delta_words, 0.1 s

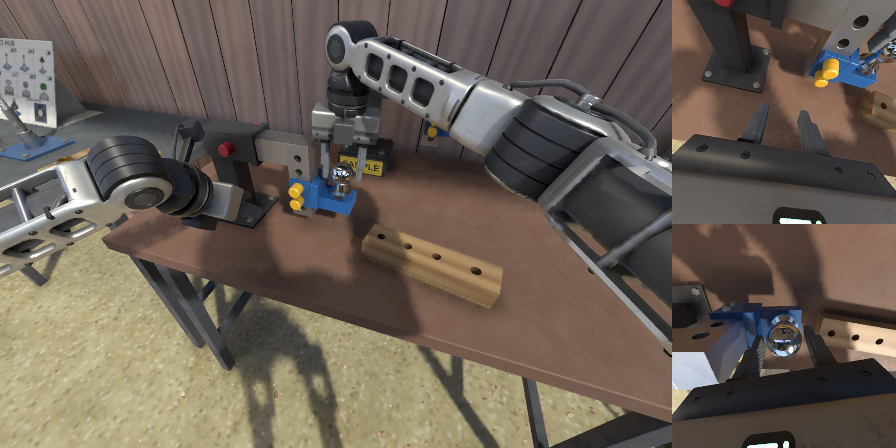R 12 268 470, -5 100 3, 99 5 -13, 53. L -167 295 385, 21 72 66, 95 0 -31, 40. Base. Camera 419, 0 65 76, 100 0 0

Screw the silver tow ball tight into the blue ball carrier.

R right 0 cw 1 close 40 L right 0 B500500500
